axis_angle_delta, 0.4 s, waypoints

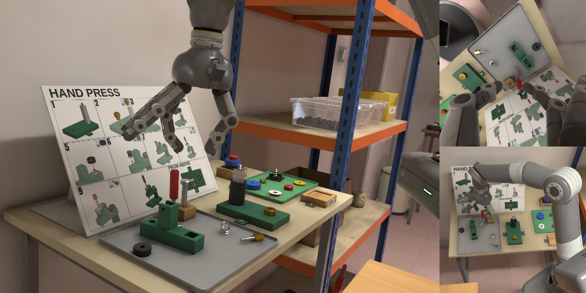R 602 77 188, 4 1 -100, 94 34 4, 40, tips 0 -33 176, 30 125 157, 0 30 178, -30 125 157. Camera 508 816 343, 6 -98 -21, -99 -8 9

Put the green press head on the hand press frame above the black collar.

position: 2.5 4.2 -5.7; rotation: 0.01 -0.01 1.00 37.7; gripper: 4.1; thumb: 0.0 0.0 0.0; index: 0.0 0.0 0.0; middle: 0.0 0.0 0.0; ring: 0.0 0.1 0.0
